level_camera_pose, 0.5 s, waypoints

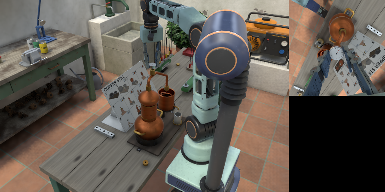R 28 556 1082, 3 100 1, -98 3 -22, 34. Base. Camera 1787, -1 57 82, 100 2 0
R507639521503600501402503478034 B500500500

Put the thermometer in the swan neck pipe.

R507642521503600501402503478024
